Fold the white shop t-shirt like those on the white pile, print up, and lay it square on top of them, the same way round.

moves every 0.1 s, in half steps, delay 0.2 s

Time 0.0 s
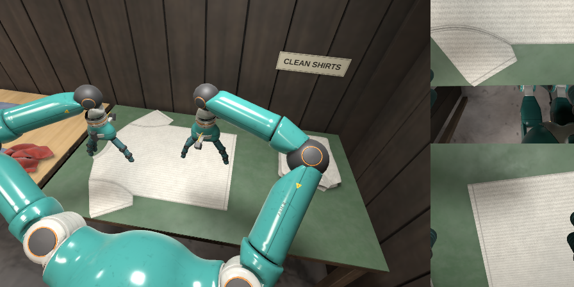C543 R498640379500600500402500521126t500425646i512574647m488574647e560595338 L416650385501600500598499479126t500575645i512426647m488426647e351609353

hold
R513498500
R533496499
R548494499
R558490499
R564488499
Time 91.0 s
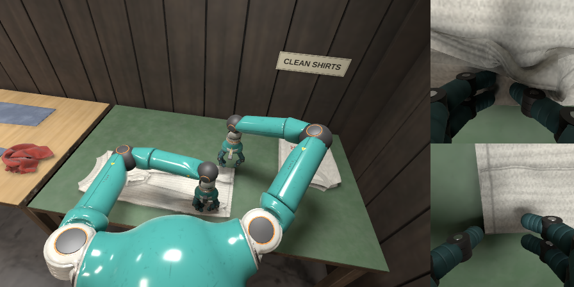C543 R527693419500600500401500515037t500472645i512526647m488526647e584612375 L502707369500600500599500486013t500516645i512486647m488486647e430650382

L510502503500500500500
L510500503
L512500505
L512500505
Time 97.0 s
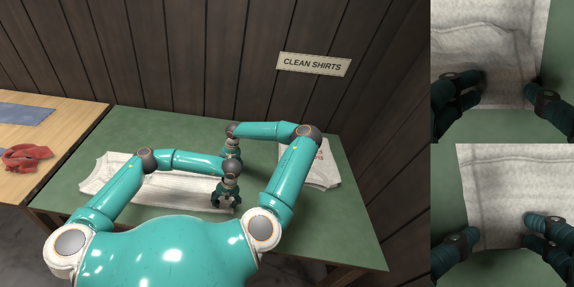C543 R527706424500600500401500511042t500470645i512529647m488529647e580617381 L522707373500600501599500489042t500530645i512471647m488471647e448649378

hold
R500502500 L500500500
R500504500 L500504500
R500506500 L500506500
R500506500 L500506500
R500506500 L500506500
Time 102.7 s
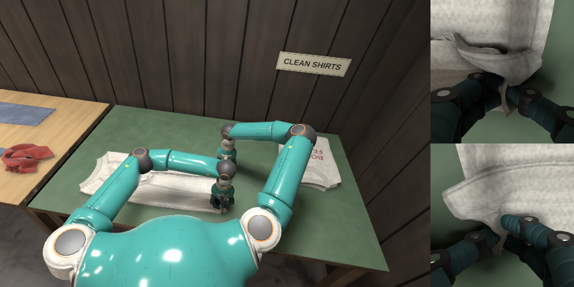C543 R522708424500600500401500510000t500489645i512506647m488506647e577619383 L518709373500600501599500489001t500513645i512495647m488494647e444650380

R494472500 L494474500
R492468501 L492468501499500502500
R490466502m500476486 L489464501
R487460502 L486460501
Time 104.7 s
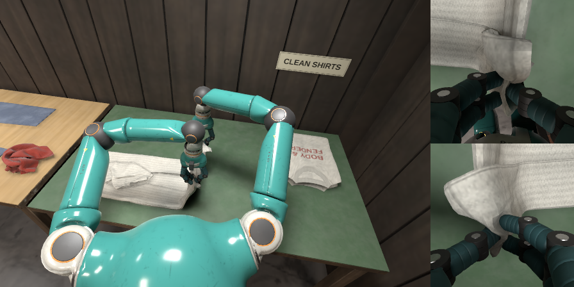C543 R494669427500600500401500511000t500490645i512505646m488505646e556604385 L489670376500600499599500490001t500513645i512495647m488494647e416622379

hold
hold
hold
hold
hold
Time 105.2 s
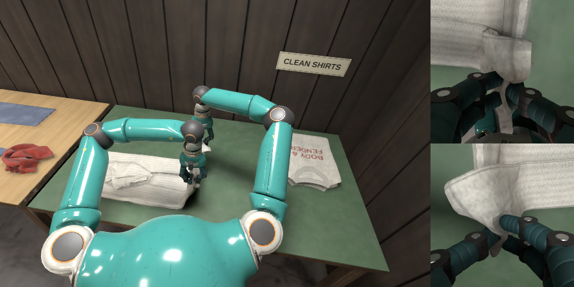C543 R494669427500600500401500511000t500490645i512505646m488505646e555604385 L489670376499600499599500489001t500513645i512495647m488494647e416622379

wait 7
B500501500
B501504500
B502509500
L497500500501500498500 B503514500
B505518500
B506521500
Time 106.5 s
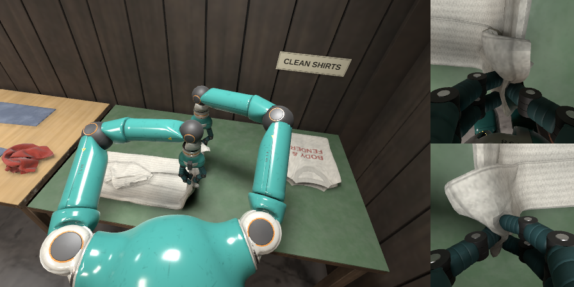C543 R491669428500600500401500511000t500490645i512505646m488505646e552604385 L486670376499600499599501489001t500513645i512495647m488494647e412622380

B506525500
B506528500
B507531500
B508533500
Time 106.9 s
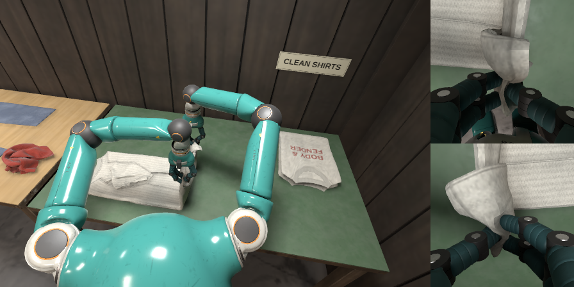C543 R483669429500600500401500511000t500490645i512505646m488505646e544604386 L478670378500600500599500489001t500513645i512495647m488494647e404622380

B509535500
B509536500
B509537500
B509537500
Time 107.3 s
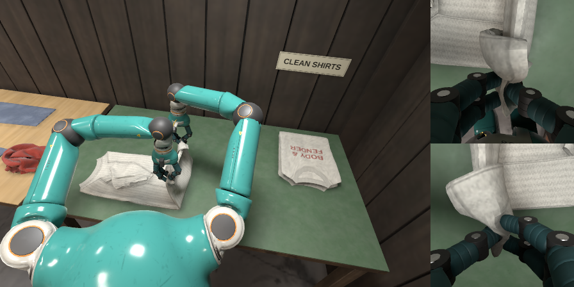C543 R468669430500600500401500511000t500490645i512505646m488505646e529604388 L463670379500600500599500489001t500513645i512495647m488494647e390622382

B510537499
B509537499
B509536500
B508534500
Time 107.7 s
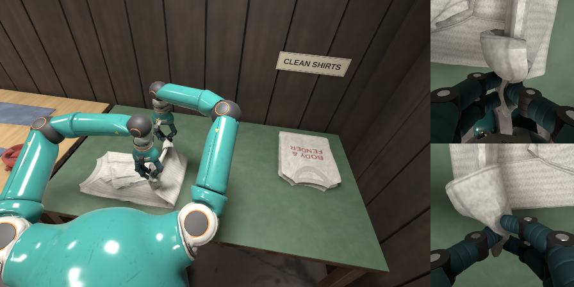C543 R449669432500600500401500511000t500490645i512505646m488505646e509604390 L444670381500600500599500489001t500513645i512495647m488494647e369622385

B508531500
B507529500
B506526500
B505522500
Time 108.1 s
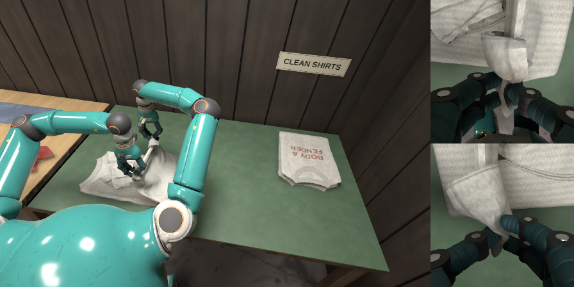C543 R434669434500600500401500511000t500490645i512505646m488505646e494604392 L429670383500600500599500489001t500513645i512495647m488494647e354622386

B505519500
B504515500
L502500501 B503510500
B501506500
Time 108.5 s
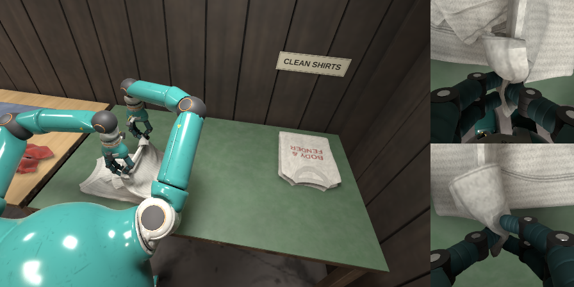C543 R426669435500600500401501511000t500490645i512505646m488505646e487604392 L420670384500600500599500489001t500513645i512495647m488494647e347622387

hold
hold
hold
hold
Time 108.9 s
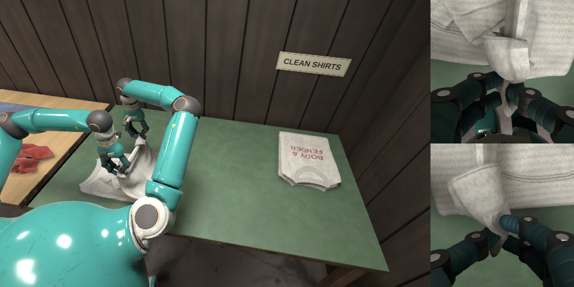C543 R422669435500600500401501511000t500490645i512505646m488505646e484604393 L417670384500600500599500489001t500513645i512495647m488494647e344622387

hold
hold
hold
hold
R492506501 L492506501
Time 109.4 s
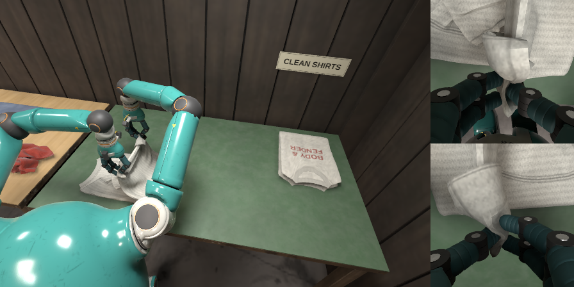C543 R423669435500600500401500511000t500490645i512505646m488505646e484604393 L417670384500600500599500489001t500513645i512495647m488494647e344622387

R484512500 L484512500
R477518502 L477518502
R475522502 L476522503
R472526502 L472526502
R469528503 L469528503
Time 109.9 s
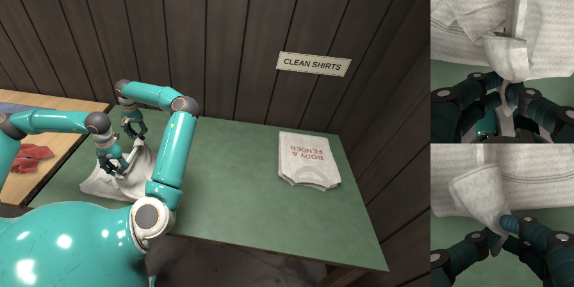C543 R419672436500600500401500511000t500490645i512505646m488505646e480605395 L414673384500600500599500489001t500513645i512495647m488494647e340624387

R466532503 L466532503
R466536503 L466534503
R466536503502500501500e470516511 L466536503
R465538502e469514508 L466538503
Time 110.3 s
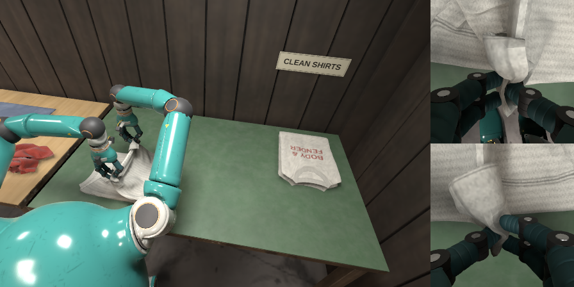C543 R413678436501600500401501511000t500490645i512505646m488505646e476608397 L408678385500600500599500489001t500513645i512495647m488494647e334628387

R465540502e465518510 L466540503
R469542503e471522510 L466542503
R472542502e468522510 L469542503
R472540502 L472540502
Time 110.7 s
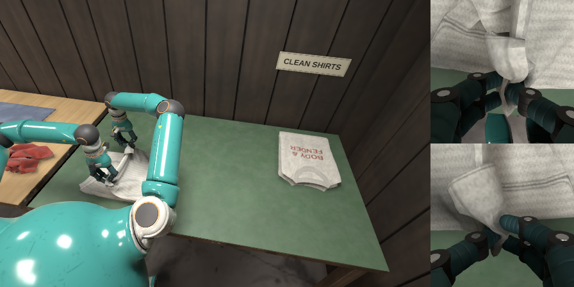C543 R404687437500600500401500511000t500490645i512505646m488505646e467613399 L400688385500600500599500489001t500513645i512495647m488494647e325634386

R473538501 L475538502
R476536501 L475536502
R480532502 L479532500
R483528501 L483528501
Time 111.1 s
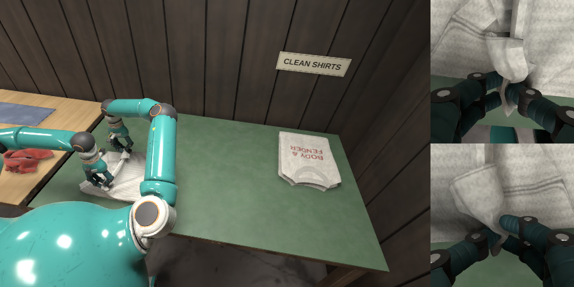C543 R399695437500600500401500511000t500490645i512505646m488505646e462617401 L394696386500600500599500489001t500513645i512495647m488494647e320638384

R486524501 L486524501
R489520501 L489520501
R494510500 L494512500
hold
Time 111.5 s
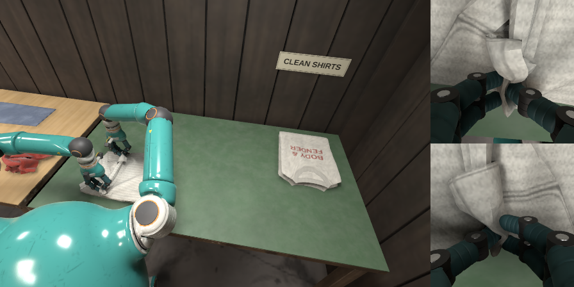C543 R395702437500600500401500511000t500490645i512505646m488505646e458622402 L390703386500600500599500489001t500513645i512495647m488494647e316643382

R500500500 L500500500
hold
hold
R497502500t500528483i500478487m500478487 L497500500t500470482i500525485m500522487
R494504500t500516491i500490493m500490493 L494502500t500483490i500512492m500510493
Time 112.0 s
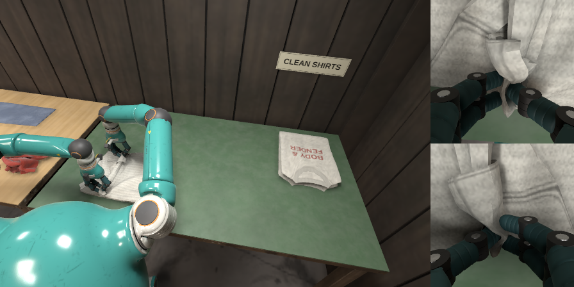C543 R395703437500600500401500511000t500490645i512505646m488505646e458622402 L390704386500600500599500489001t500513645i512495647m488494647e315643382

R494504500t500497499i500508499m500508499 L494504500t500501498i500493498m500492499
R494502500t500487501i500517500m500516500 L494504500t500511500i500484499m500484500
R494502500t500484502i500517501m500517501 L494502500t500513501i500483500m500483501
R494502500t500485502i500514501m500515501 L494502500t500513502i500485501m500486501
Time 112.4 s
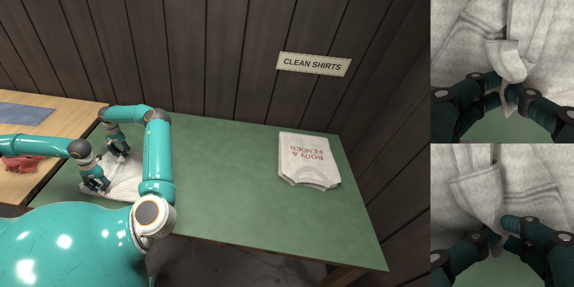C543 R394703437500600500401500511000t500490644i512507646m488508646e457623402 L389704386500600500599500489002t500512644i512493646m488493646e315643382

R493504502t500495500i500505500m500506500 L494502500t500505501i500494500m500494500
R493504502498498499500i500501500m500501500 L494502500t500501500i500499500m500499500
Rt500502500i500499500m500498500 L494502500t500498500
R494502500500500500500 L494502500
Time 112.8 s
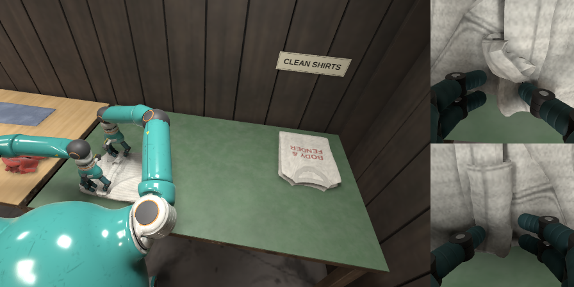C543 R392704438500600500401500511033t500474646i512524646m488525647e455624402 L387704386500600500599500489032t500525645i512476647m488476647e313643381

R492502501 L492502501t500499500m500501500
R489502501 L489502501
R489500501 L487500502
R486500501 L487500502
